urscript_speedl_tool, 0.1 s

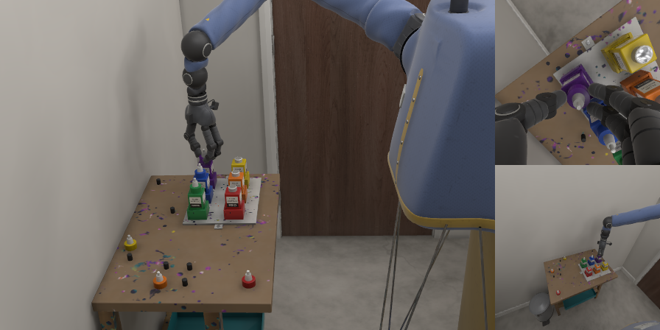R -192 822 1677, 0 100 0, 74 0 -68, 29, tips 0 -27 176, 15 25 177, -15 25 177. Base. Camera 946, -3 46 89, 100 6 0

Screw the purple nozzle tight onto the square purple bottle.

speedl(in_tool([-0.005, -0.003, 0.001, 0.04, -0.01, -1.79]), a=5)
rq_move(207)
set_thumb([0.000, 0.005, -0.009])
set_index([0.000, 0.000, 0.000])
set_middle([0.000, 0.000, 0.000])
set_base([0.000, 0.000, 0.00])
